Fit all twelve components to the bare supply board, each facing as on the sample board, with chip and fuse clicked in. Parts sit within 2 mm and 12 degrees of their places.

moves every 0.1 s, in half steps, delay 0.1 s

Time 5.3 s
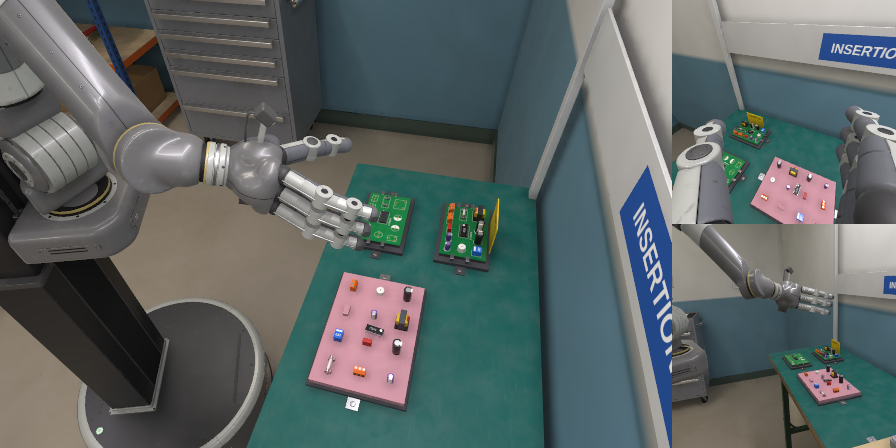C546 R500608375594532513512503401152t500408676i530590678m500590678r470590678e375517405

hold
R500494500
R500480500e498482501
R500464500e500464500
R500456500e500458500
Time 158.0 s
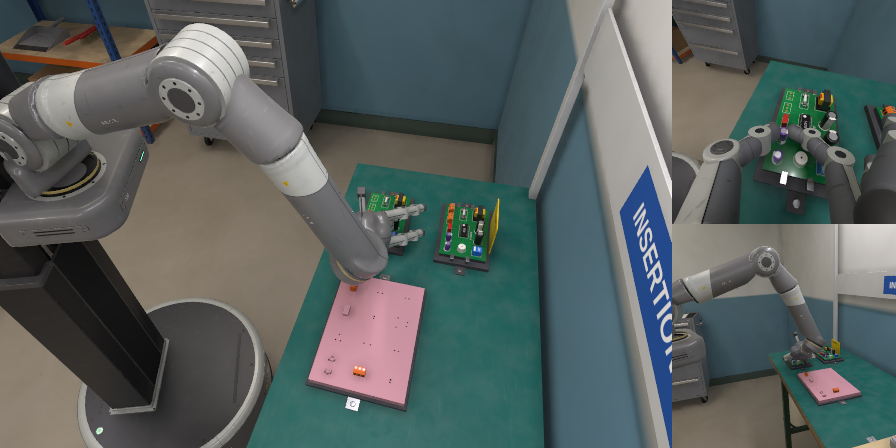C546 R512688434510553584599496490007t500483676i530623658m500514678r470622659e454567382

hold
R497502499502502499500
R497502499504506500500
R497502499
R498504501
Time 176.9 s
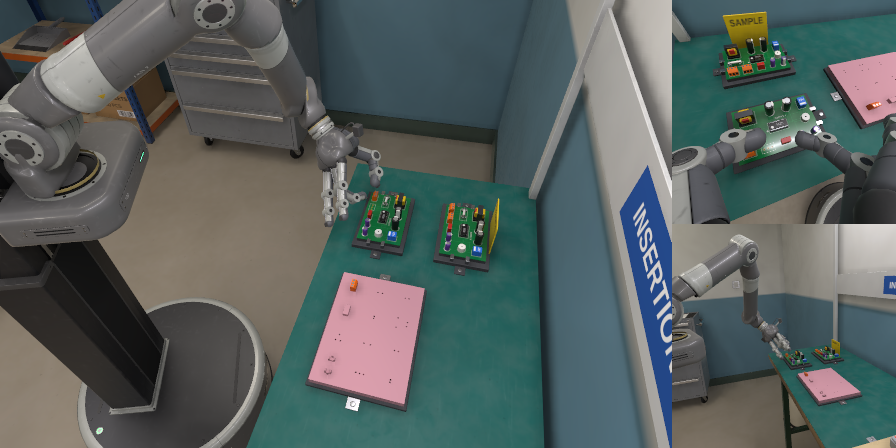C546 R512678443554571454437497422033t500467657i530624657m500523660r470625657e451552420

R487500413526556525500t500504501e495490420
R485500414531556523500t500504501e491492413
R484500412532556520500t500504501e486494407
R484498412533556517500t500506498i500498502m500492496r500497502e481498402
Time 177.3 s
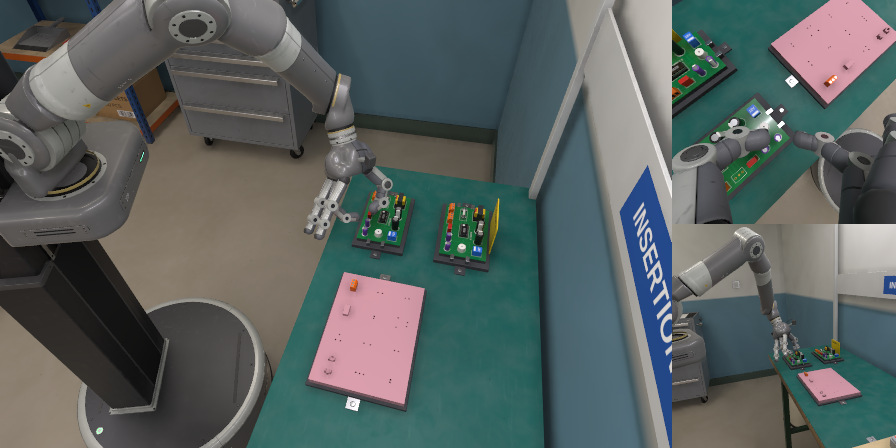C546 R508678424519588456411497454026t500472658i530624657m500521660r470625657e449549403

R486500411535556512500t500503500i500501500m500499500r500500499e475498399
R486502411536556509500t500504499i500499501m500494498r500499501e469500395
R486508411536554505500t500509497i500494505m500488494r500496504e464506395
R486518416534552501500t500501500i500499500m500501500r500501500
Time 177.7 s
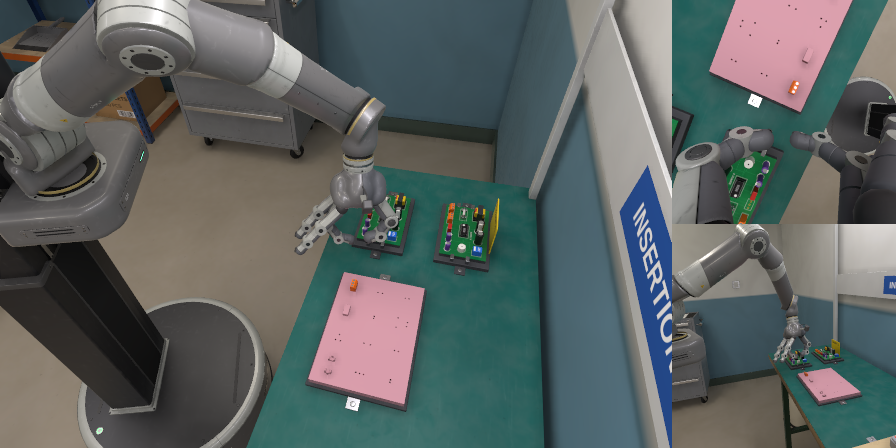C546 R504679405497597478400496495017t500476657i530624658m500516658r470624657e444549381

R486530431530544499500t500500501i500502498m500507503
R490540447523534498500t500498502r500503497
R493540468514520497500
R497536486506508499500
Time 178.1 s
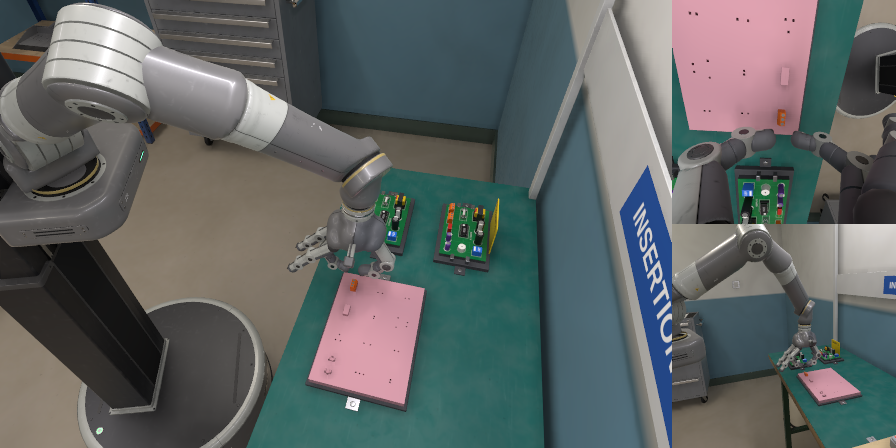C546 R502686392494600500403494525018t500478658i530624657m500519660r470624658e437553362

R500524496
R500512500
hold
hold
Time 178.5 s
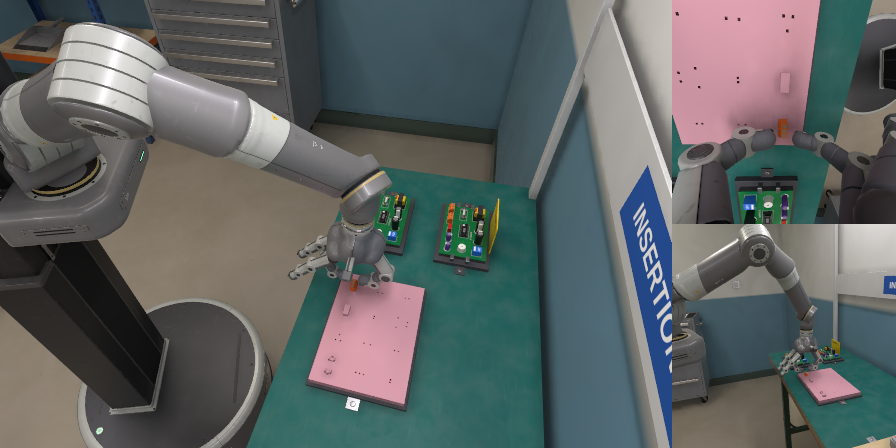C546 R502691391494600502404494526019t500478658i530624657m500520660r470625657e438556359

R500500500500502500500
hold
hold
R500504500
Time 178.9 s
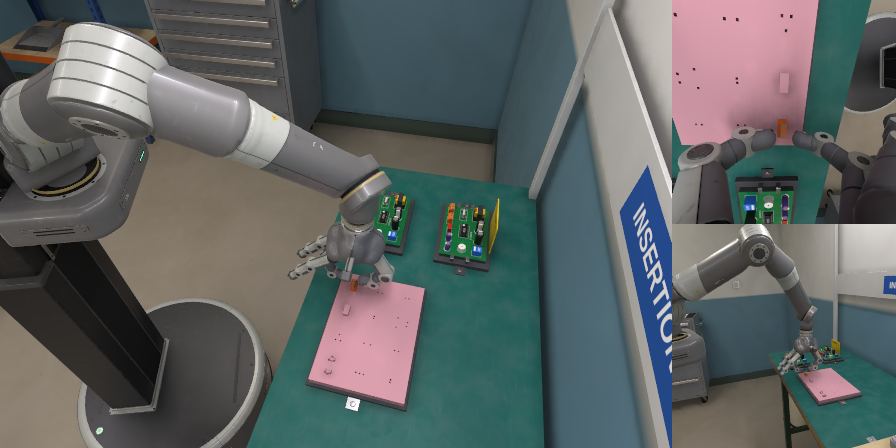C546 R502691391494600502404494527019t500478658i530624657m500520660r470625657e438556359

R502510499
R502516499
R500518500
R498516501
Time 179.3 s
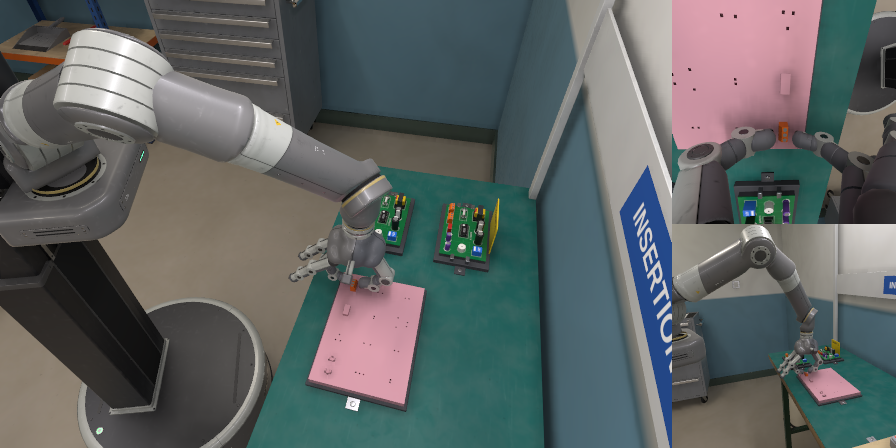C546 R502693391494600502404494527019t500478658i530624657m500520660r470625657e439558359

R500512500
R500506500
hold
hold
Rt500506500m500495500
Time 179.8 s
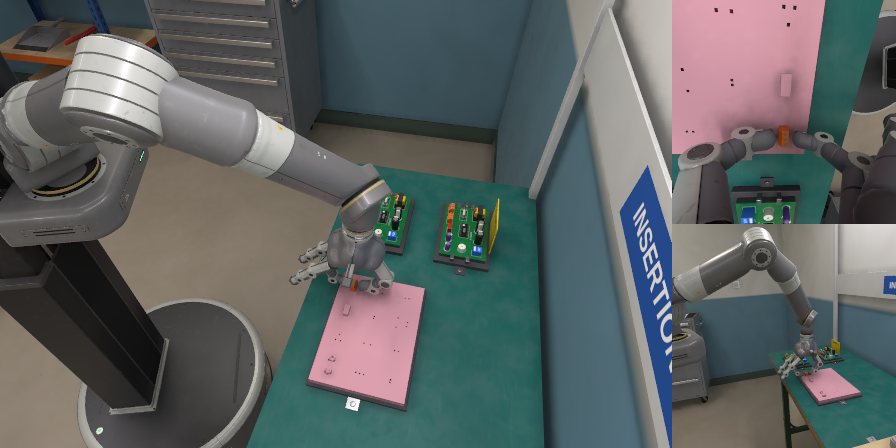C546 R502695391495600502404494527019t500478657i530624657m500520660r470625657e440559359

hold
Rm500495500
Rt500504500m500495500
Rt500498501m500499500
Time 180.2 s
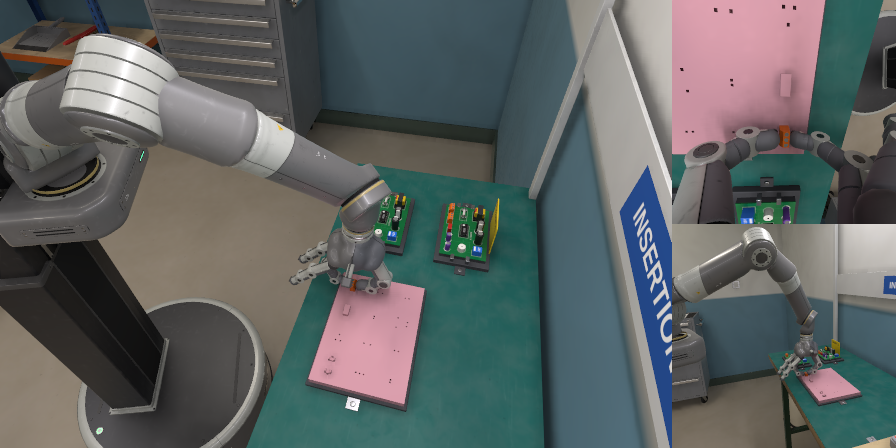C546 R502696391494600502404494527010t500483657i530624657m500516660r470625657e440559359

Rt500500499i500499502m500497498r500498502
Rt500502498i500495504m500493496r500493506
Rt500505497i500493506m500491495r500493506
Ri500492506r500492506
